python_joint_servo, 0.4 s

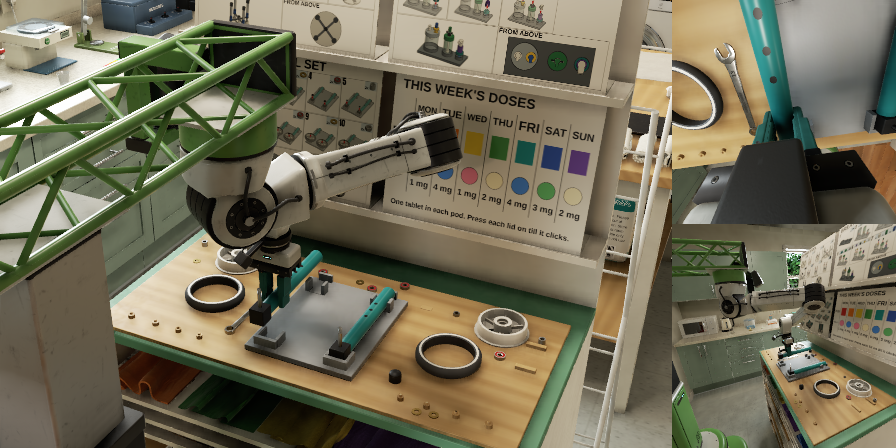R joints 36 94 -118 125 -106 64 -88, 623 98 82, 3 0 -100, -1 -100 0, 27. Torso joints 508. Base. Camera -693 -661 1059, 80 38 -47, 43 -90 1
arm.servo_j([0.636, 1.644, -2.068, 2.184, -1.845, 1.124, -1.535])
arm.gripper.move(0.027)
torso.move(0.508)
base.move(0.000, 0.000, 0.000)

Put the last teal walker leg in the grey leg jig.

arm.servo_j([0.686, 1.654, -2.095, 2.183, -1.856, 1.099, -1.582])
arm.gripper.move(0.000)
